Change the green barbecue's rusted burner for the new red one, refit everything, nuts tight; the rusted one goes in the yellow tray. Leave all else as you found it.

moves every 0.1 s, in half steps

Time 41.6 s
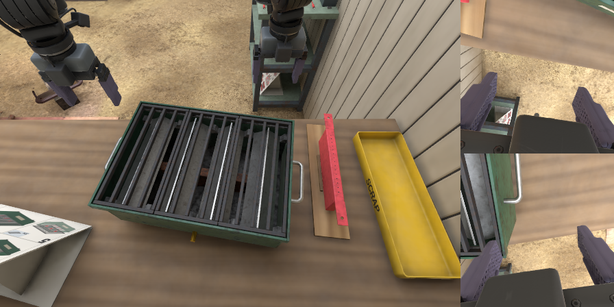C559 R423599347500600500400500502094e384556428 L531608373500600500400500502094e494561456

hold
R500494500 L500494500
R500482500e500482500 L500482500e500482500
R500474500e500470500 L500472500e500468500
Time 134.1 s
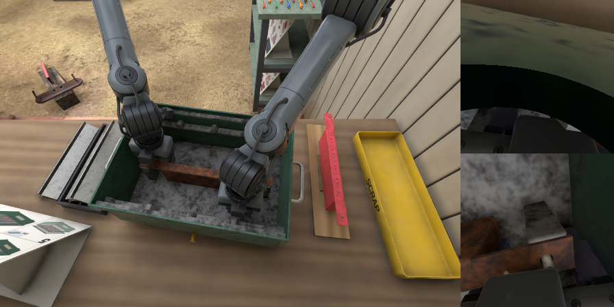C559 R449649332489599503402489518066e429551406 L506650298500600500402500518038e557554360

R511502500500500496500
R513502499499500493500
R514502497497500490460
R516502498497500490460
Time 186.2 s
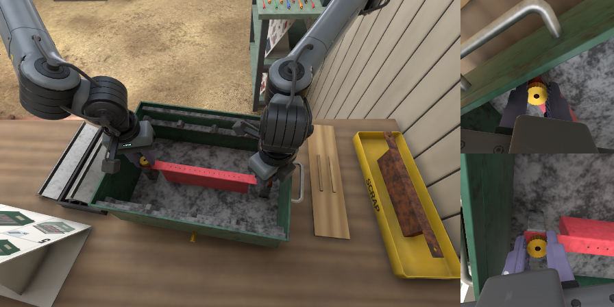C559 R446630324500600500600500503024e398539379 L523630309500600500416500446024e570555382

R500500500500602500500 L499500502500602500500
R498500499500602500500 L501500503500604500500
R498500499500604500500e542526541 L501500503500604500500
R498500499500604500500 L501500503501602498500
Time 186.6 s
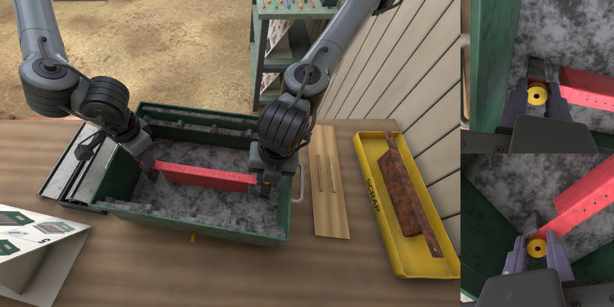C559 R446630324500600500572500431024e406545387 L522630309500600499403500522024e574555381

R498500499500602500500 L501500503501604498500
R498500499500602500500e560522544 L503500503501604498500
R498500499500604500500 L503502503501604498500
R498500499500604500500 L504502502501602498500
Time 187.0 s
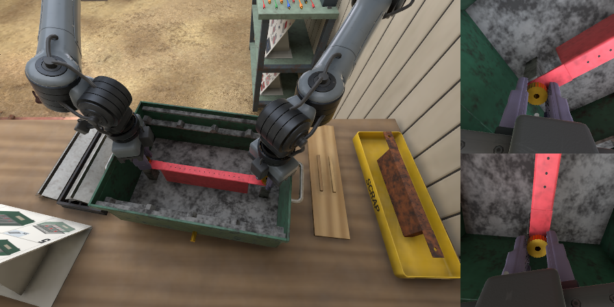C559 R447630324500600500510500401024e419550397 L522630309499600500440500580024e577555378

R497502501500602500500 L504502502501602498500
R497502501500602500500 L504502502498604499500
R497502501500604500500 L504502502498604499500
R499502502500602500500 L504502500499602497500
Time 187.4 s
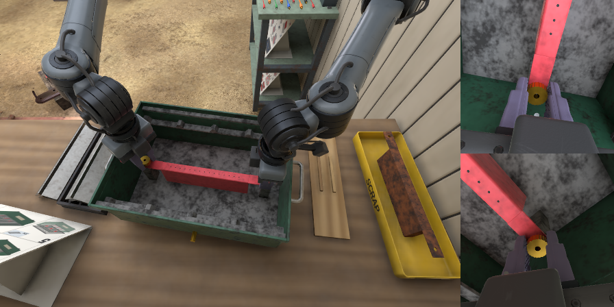C559 R446630324500600500428500430024e432552405 L522631310499600500525500597024e580555371

R499502502500602500500 L504502500499602497500
R499502502500602500500 L503502499498604499500
R499502502500602500500 L503502499498604499500
R499502502500602500500 L503502499498604499500
